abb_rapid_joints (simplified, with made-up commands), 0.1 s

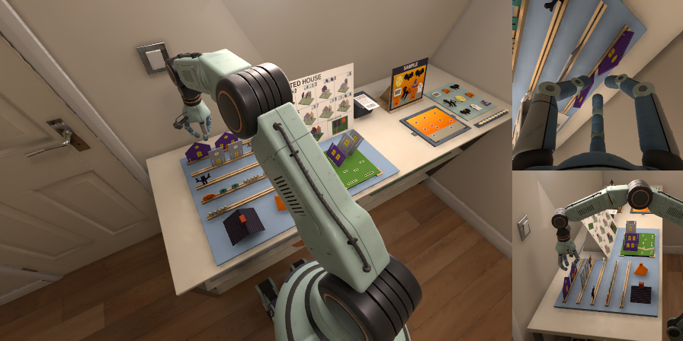R joints -10 46 56 -2 70 6, 625 113 163, -1 0 -100, 100 9 -1, 25, tips 0 -21 147, 18 10 146, -18 10 146. Torso joints 271. Base. Camera 37 178 709, 51 -26 -82, -45 -89 0
MoveAbsJ [-10.2,46.4,56.4,-1.6,69.6,5.5], v10, fine, tool0;
g_MoveTo 25.5;
Set_thumb [0.0,-21.1,146.7];
Set_index [17.9,10.0,146.3];
Set_middle [-17.8,10.4,146.4];
Set_torso [270.7];
Set_base [0.0,0.0,0.0];

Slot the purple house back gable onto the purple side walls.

MoveAbsJ [-12.7,51.9,47.3,-1.5,72.9,12.8], v400, fine, tool0;
g_MoveTo 25.6;
Set_thumb [0.0,-21.0,146.7];
Set_index [18.1,10.0,146.3];
Set_middle [-17.6,10.6,146.5];
